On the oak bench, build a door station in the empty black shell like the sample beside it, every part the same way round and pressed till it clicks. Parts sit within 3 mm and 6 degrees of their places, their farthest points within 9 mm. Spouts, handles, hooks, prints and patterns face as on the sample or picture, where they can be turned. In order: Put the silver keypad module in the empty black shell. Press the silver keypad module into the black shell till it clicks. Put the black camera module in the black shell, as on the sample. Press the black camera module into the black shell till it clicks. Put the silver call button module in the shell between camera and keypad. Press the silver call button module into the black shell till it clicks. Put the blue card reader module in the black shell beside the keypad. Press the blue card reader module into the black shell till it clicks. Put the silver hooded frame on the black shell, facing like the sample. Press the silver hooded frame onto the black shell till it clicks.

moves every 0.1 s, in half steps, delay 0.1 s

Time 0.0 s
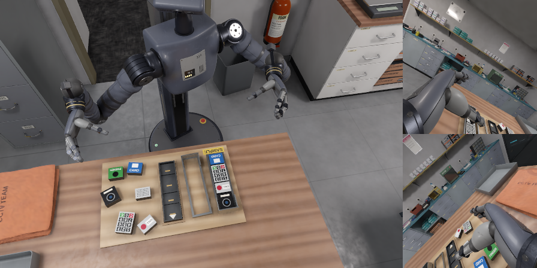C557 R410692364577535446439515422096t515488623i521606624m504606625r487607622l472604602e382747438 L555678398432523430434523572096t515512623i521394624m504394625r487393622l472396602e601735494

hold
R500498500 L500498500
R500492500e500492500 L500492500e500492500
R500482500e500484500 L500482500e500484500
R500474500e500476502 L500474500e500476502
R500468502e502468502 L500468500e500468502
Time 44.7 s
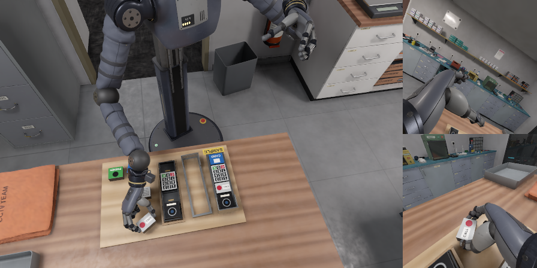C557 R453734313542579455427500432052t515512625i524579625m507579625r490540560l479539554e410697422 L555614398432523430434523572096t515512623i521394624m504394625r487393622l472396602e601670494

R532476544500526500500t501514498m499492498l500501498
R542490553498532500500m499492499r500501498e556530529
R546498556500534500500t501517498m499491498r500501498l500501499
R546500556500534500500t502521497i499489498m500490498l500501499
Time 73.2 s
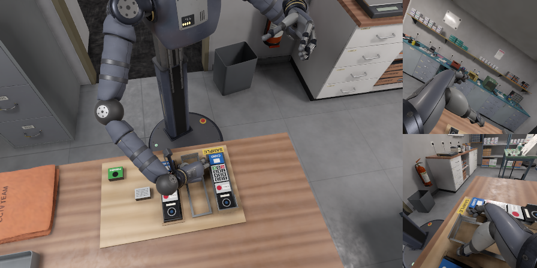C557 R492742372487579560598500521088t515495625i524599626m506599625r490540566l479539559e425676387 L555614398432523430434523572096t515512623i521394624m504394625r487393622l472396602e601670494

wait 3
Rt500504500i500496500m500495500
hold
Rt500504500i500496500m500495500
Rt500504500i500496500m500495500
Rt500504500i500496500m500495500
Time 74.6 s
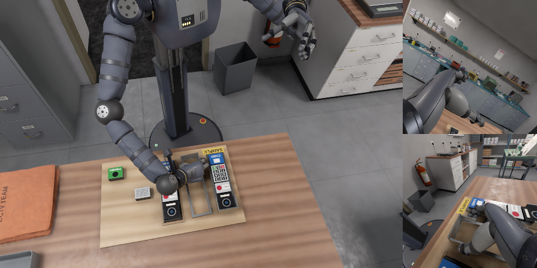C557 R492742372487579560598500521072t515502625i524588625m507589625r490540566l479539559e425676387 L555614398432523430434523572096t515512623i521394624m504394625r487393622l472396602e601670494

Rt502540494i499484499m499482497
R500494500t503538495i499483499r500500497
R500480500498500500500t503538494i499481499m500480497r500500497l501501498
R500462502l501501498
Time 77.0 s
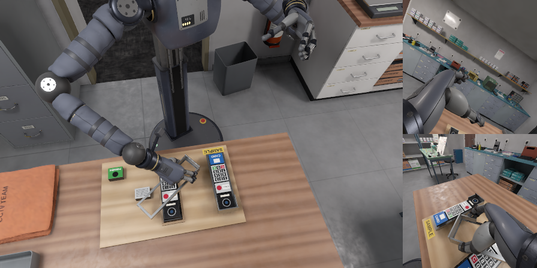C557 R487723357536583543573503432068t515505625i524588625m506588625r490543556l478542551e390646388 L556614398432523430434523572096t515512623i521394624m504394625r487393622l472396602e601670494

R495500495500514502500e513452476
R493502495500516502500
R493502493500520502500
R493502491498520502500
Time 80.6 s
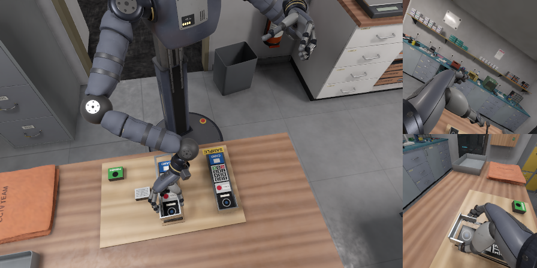C557 R474730324517585450402510483068t515505625i524588625m506588625r490543556l478542551e421665381 L556614398432523430434523572096t515512623i521394624m504394625r487393622l472396602e601670494

R500524500e504524514
Re501512508
R500500500
hold
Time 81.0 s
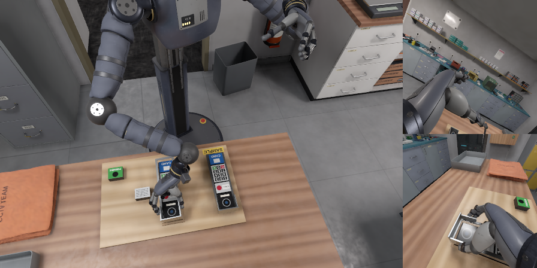C557 R474733324517584449402510482068t515505625i524588625m506588625r490543556l478542551e421669383 L555614398432523430434523572096t515512623i521394624m504394625r487393622l472396602e601670494

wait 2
R498504500504502499500
R498510502506502499500e503510506
R500512502e503516510
R502512502e503516510
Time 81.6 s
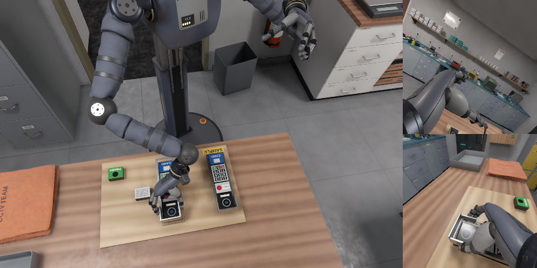C557 R474734324517585451402510483068t515505625i524588625m506588625r490543556l478542551e422670383 L555614398432523430434523572096t515512623i521394624m504394625r487393622l472396602e601670494

R505506503e503514508
R505504507e501514510
R503500508496500499500e499512510
R501502508494500497500e496514513
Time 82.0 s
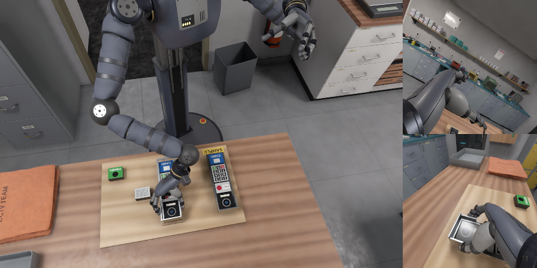C557 R474736325517585451402510483068t515505625i524588625m506588625r490543556l478542551e422674386 L555614398432523430434523572096t515512623i521394624m504394625r487393622l472396602e601670494

R501502506492500497500e496514513
R501504506492500499500
R503504504495500505500e509516509
R505504503495500511500e517520510
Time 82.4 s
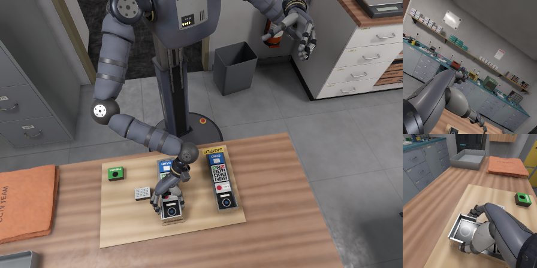C557 R474737325518582446402510483068t515505625i524588625m507588625r490543556l478542551e422676388 L555614398432523430434523572096t515512623i521394624m504394625r487393622l472396602e601670494

R505506503496500513500
R504508501498500512500e523514509
R502508502497500508500e518516512
R500508500e508514511
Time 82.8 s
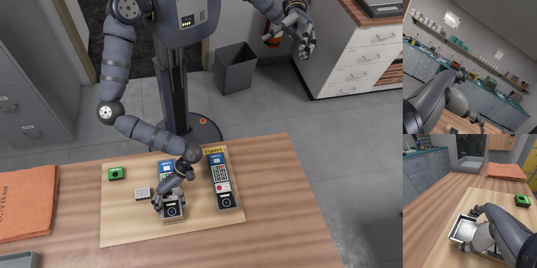C557 R475738325511582444402501483068t515505625i524588625m507588625r490543556l478542551e426680390 L555614398432523430434523572096t515512623i521394624m504394625r487393622l472396602e601670494

R498508500498500500500e503512510
R498504500e501510510
hold
hold
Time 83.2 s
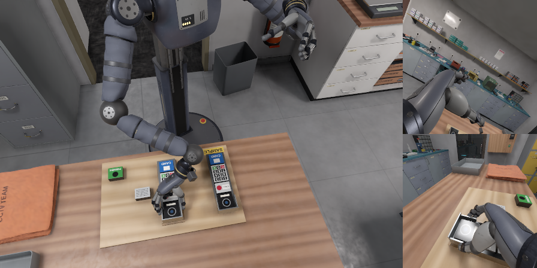C557 R475739325510581442402500482068t515505625i524588625m507588625r490543556l478542551e427682392 L555614398432523430434523572096t515512623i521394624m504394625r487393622l472396602e601670495

hold
Rt500519499i499490500m500490499
Rt501500500i500499500m500499500
Rt500499500i500502500m500501500e501508508
Rt500498500i500503500m500503500
Rt500498500i500504500m500504500
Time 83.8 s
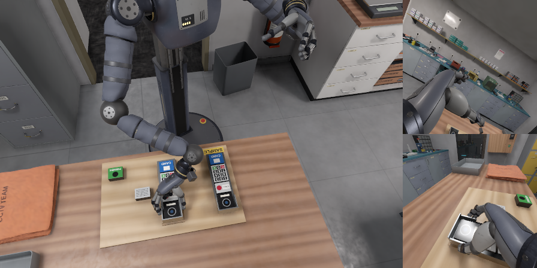C557 R475739325510581443402500483073t515502624i524590625m507589625r490543556l478542551e427683393 L555614398432523430434523572096t515512623i521394624m504394625r487393622l472396602e601670495

R500500500498500500500t500495500i500506500m500506500r500499502l500499501
Rt500496500i500504500r500497503l501497503
Rt500498500r500499505l500499504
Rr500499503l500499503
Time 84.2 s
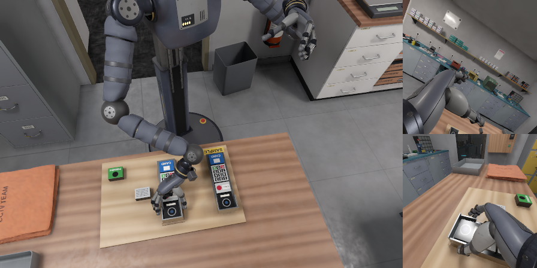C557 R475739325510581442402500483083t515498624i524595626m507595625r490541558l478540553e427683393 L555614398432523430434523572096t515512623i521394624m504394625r487393622l472396602e601670495

Rr500501505l500499506
R500498500r500499505e501510508
Rr500499505e502512512
R500494502
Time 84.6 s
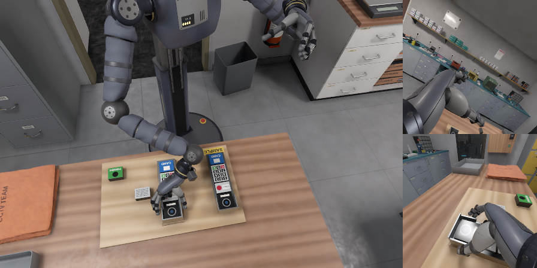C557 R475739325510581442402500483083t515498624i524595626m507596625r490541564l478539559e427684394 L555614398432523430434523572096t515512623i521394624m504394625r487393622l472396602e601670494

R500488500e499506506
R500480498508502501500e502502502
R502472498523500503500
R501474496525500505500
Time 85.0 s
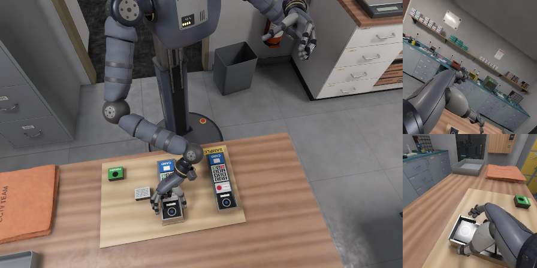C557 R475736325510583446401500483083t515498624i524595626m507596625r490540566l478539559e427684394 L555614398432523430434523572096t515512623i521394624m504394625r487393622l472396602e601670494

R500488498514500502500
hold
hold
R499500506502500502500t500504500i500496500m500496500
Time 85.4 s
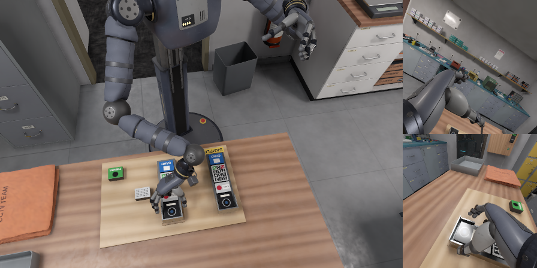C557 R475734325509588454401501483083t515498624i524595626m507596625r490540566l478539559e428683393 L555614398432523430434523572096t515512623i521394624m504394625r487393622l472396602e601670494

R498500512508500503500t500512500i500488500m500488500
R497500523516500502500t500512500
R496498531523500503500t500503500i500499500m500499500l501500500
R494498541529500506500t501514499i499494500m499494499r500500498l501501499
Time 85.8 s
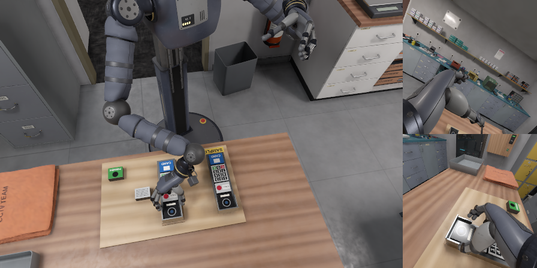C557 R474734329507592461401501483061t515508625i524584626m507585625r490540566l478539559e428683393 L555614398432523430434523572096t515512623i521394624m504394625r487393622l472396602e601670494

R492500547533500508500t500501500i500499500m500498500r499500500l501500500
R494502547535500505500t500513499i500491499m500491499r500500499l500500499e499492492
R494502547535500505500t499497500i501500500m500499500r500500501l500500501e492468471
R493504539531500506500e489460465
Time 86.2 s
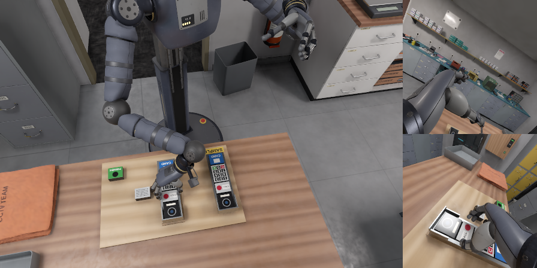C557 R473735340503599485401501483049t515516624i524580625m507581625r490540565l479539559e427680390 L555614398432523430434523572096t515512623i521394624m504394625r487393622l472396602e601670494

R492510531525500505500i500503500e494468473
R495516519514500502500e500486488
R497520506506500501500e504498497
R500520502
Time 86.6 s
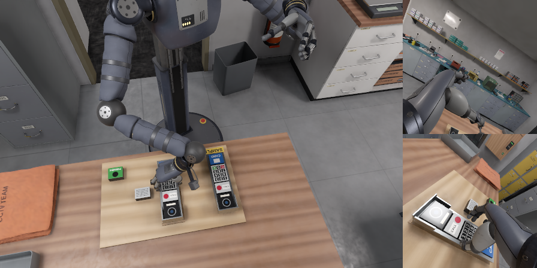C557 R471737346500600499401500483056t515512624i524582625m506582625r490540566l479539560e427677387 L555614398432523430434523572096t515512623i521394624m504394625r487393622l472396602e601670494

R502518500
R500518500
R500520500
R500526500m500500501
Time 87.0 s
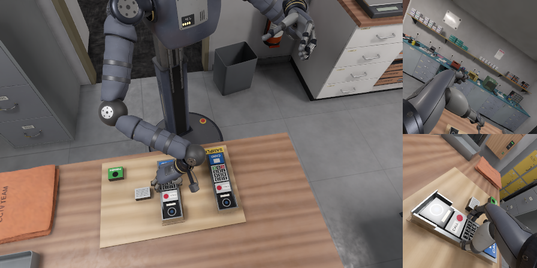C557 R471741346500600500401500483056t515511624i524583625m506582624r490540566l479539560e428678387 L555614398432523430434523572096t515512623i521394624m504394625r487393622l472396602e601670494

R500532500
R502538502t501500500i500499500
R502544500m500501503
R500544502
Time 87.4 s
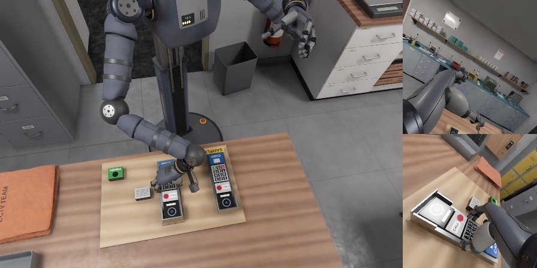C557 R471741346499600499401499483057t514511624i524583625m506582623r490540566l479539560e429678388 L555614399432522430434524572096t515512623i521394624m504394625r487393622l472396602e601670494

R500544502t502500501i500499501
Rm501501504
Rm501501505
hold
Rm501501505
R502542502t502496501i500504500m501507505
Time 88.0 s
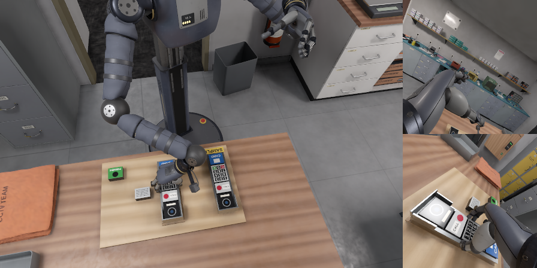C557 R471741346498600499401498483056t514511624i524582626m506582624r490540566l479539560e429678388 L555614400432522430434524572096t515512623i521394624m504394625r487393622l472396602e601670494

R502524502t503486500i500515499m501518504
R500504500t503476498i500524498m501528502
R500492500t502474496i500517499m500532500
R494480499t499489499i500506500m500530498
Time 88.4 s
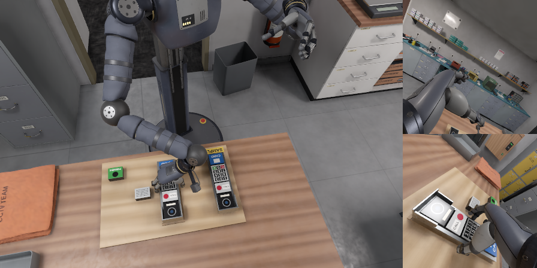C557 R472740346499600500402499483096t517491623i524604625m507606627r490540566l479539560e428678387 L556614398432523430434523572096t515512623i521394624m504394625r487393622l472396602e601670494

R498450500t498500501i500499501m499501499e481466480
R496430503495498497500m499491500e472436459
R489426506487494496500m500489500e455432464
R475436509479490497500e441448484
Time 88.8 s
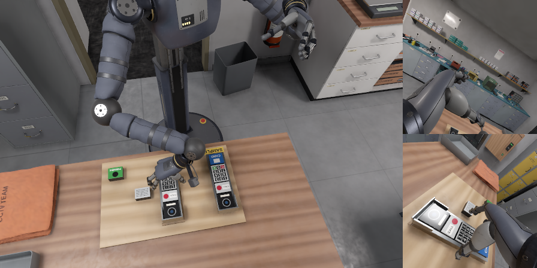C557 R471728347501600495402500481096t515490624i524603625m506605626r490540566l479539560e422668382 L556614398432522430434523572096t515512623i521394624m504394625r487393622l472396602e601670494

R467454511475486495500m500498500e436464501
R463470511471484492500
R462478515470482490500
R464478515470482490500
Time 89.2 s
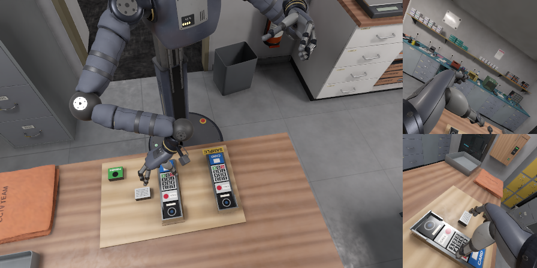C557 R463720348508597475405500469096t515490624i524603625m506603625r490540566l479539560e407661383 L555614398432523430434523572096t515512623i521394624m504394625r487393622l472396602e601670494

R465478513470484490500
R465480511470484488500
R463480511470484488500
R461480511470484486500
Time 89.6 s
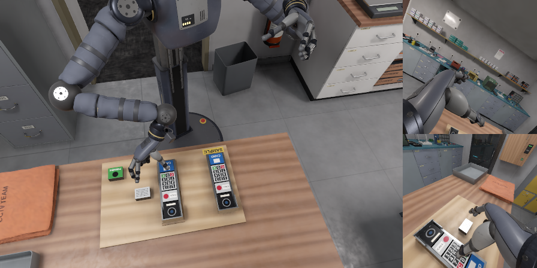C557 R456715350520588456409500458096t515490624i524603625m506603625r490540566l479539560e393655389 L555614398432523430434523572096t515512623i521394624m504394625r487393622l472396602e601670494

R461480511472484486500
R463480513474484485500e441462538
R471484510478486487500e449480543
R479488507485490490500e458496544
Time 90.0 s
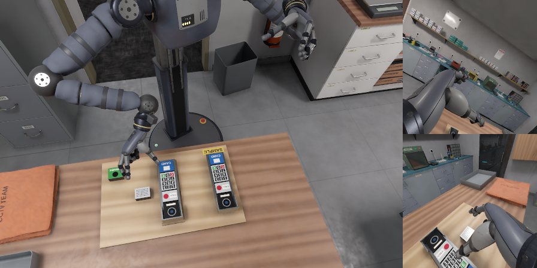C557 R450710352533576445414500448096t515490624i524603625m506603625r490540566l479539560e383648394 L555614398432523430434523572096t515512623i521394624m504394625r487393622l472396602e601670494

R482490504487492492500e466502543
R486494504489494493500e471502536
R488496504493496495500e480502529
R492498501495498497500e488500516
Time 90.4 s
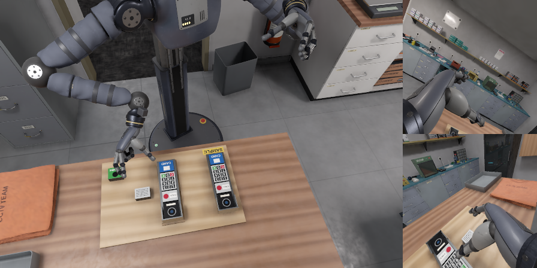C557 R446708353542569440418500443096t515490624i524603625m506603625r490540566l479539560e375648405 L555614398432523430434523572096t515512623i521394624m504394625r487393622l472396602e601670494

hold
hold
hold
hold
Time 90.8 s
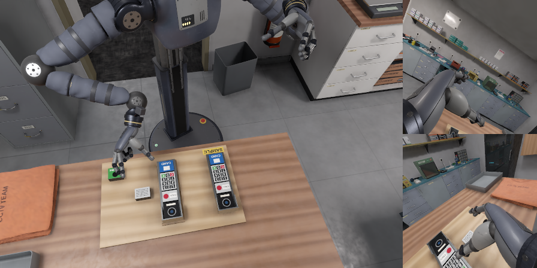C557 R446708353542568440418500443096t515490624i524603625m506603625r490540566l479539560e374648405 L555614398432523430434523572096t515512623i521394624m504394625r487393622l472396602e601670494

hold
hold
hold
hold
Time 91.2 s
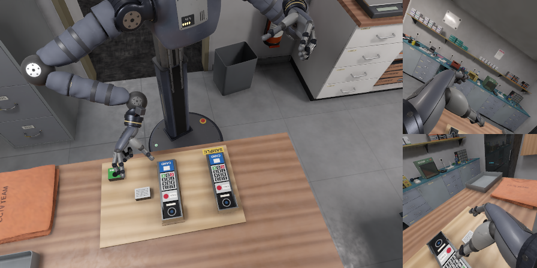C557 R446708353542568440418500443096t515490624i524603625m506603625r490540566l479539560e374648405 L555614398432523430434523572096t515512623i521394624m504394625r487393622l472396602e601670494

hold
hold
hold
hold
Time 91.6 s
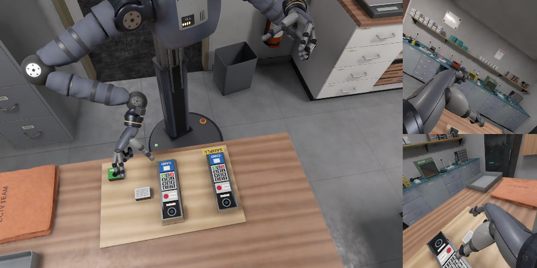C557 R446708353542568440418500443096t515490624i524603625m506603625r490540566l479539560e374648405 L555614398432523430434523572096t515512623i521394624m504394625r487393622l472396602e601670494

done
